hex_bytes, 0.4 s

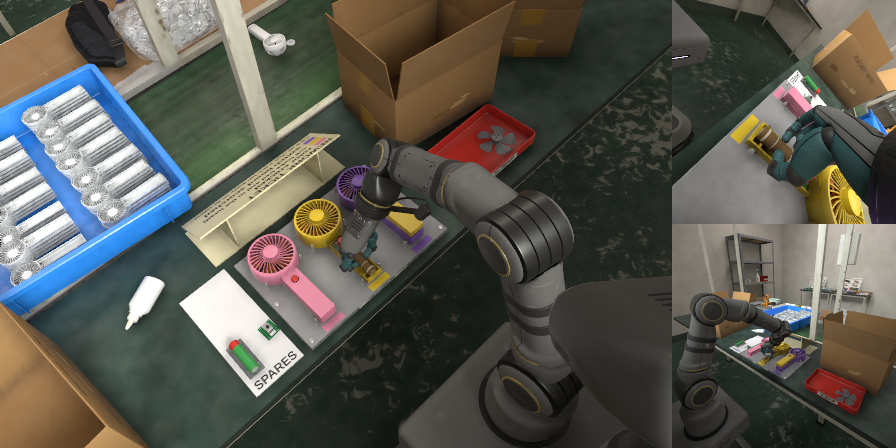R -46 896 520, 0 100 0, -75 0 -67, 6, tips 14 25 91, 15 51 91, 5 36 55. Base. Camera 922, -8 83 56, 100 10 0

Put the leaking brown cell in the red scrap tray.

7CC5F75E78027FA855FFF80080080080080080080080D7FA800800800
